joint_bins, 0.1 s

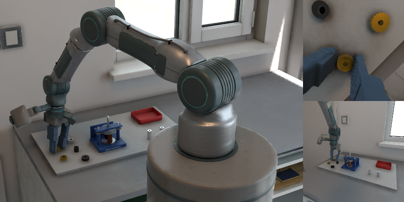R joints -18 75 67 12 40 -16, 650 240 27, -6 12 -99, -41 90 14, 25. Torso joints 370. Base. Camera -915 680 977, 80 -43 -43, -47 -88 1

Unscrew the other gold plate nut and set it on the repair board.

128 128 128 128 128 128 91 128 128 128 128
